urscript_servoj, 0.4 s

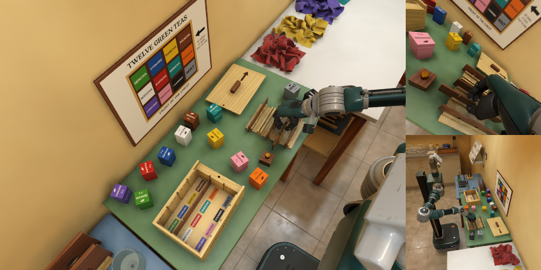R joints 81 111 -101 133 57 -40 36, 352 -378 49, 1 0 -100, 100 0 1, 10, tips 15 34 125, 24 59 126, 6 60 126, -10 40 66, -22 39 59. Torso joints 626. Base. Camera 220 189 887, 36 -39 -85, -82 -57 -9
servoj([1.4094, 1.9414, -1.7626, 2.3202, 0.9863, -0.7049, 0.6277])
rq_move(227)
set_thumb([0.015, 0.034, 0.125])
set_index([0.024, 0.059, 0.126])
set_middle([0.006, 0.060, 0.126])
set_ring([-0.010, 0.040, 0.066])
set_little([-0.022, 0.039, 0.059])
set_torso([0.626])
set_base([0.000, 0.000, 0.0000])

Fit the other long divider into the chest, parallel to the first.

servoj([1.4044, 1.9322, -1.7863, 2.3115, 0.9520, -0.6853, 0.6496])
rq_move(255)
set_thumb([0.015, 0.042, 0.124])
set_index([0.024, 0.052, 0.125])
set_middle([0.006, 0.053, 0.125])
set_little([-0.021, 0.039, 0.059])
set_base([0.000, 0.000, 0.0001])
